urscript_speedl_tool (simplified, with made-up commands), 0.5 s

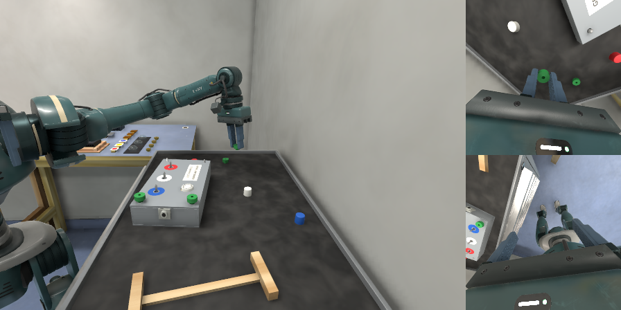R -386 156 313, 0 100 0, -71 0 -70, 110. L 21 255 743, 14 99 -5, -68 13 72, 23. Base. Camera 1457, 1 37 93, 100 -3 0

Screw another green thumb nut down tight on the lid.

right: speedl(in_tool([0.000, 0.000, 0.000, 0.00, 0.00, 0.00]), a=5)
right: rq_move(0)
left: speedl(in_tool([0.097, 0.083, -0.029, -0.01, 0.04, -1.68]), a=5)
left: rq_move(228)
set_base([0.000, 0.000, 0.000])
